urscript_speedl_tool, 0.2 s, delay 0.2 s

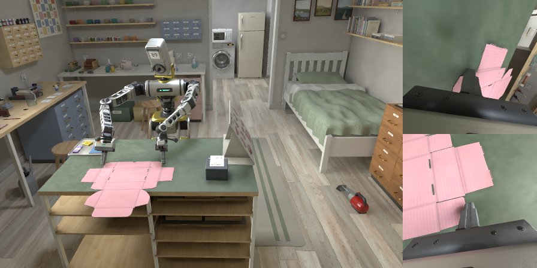R -619 868 1476, -8 81 -58, -100 -6 6, 0. L -253 868 1471, 6 77 -64, -2 -64 -77, 0. Base. Camera 1704, -1 42 91, 100 3 0

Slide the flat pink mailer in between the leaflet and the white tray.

speedl(in_tool([0.000, 0.000, 0.000, 0.00, 0.00, 0.00]), a=5) # right
rq_move(255) # right
speedl(in_tool([0.000, 0.000, 0.000, 0.00, 0.00, 0.00]), a=5) # left
rq_move(255) # left
set_base([-0.125, 0.000, 0.00])
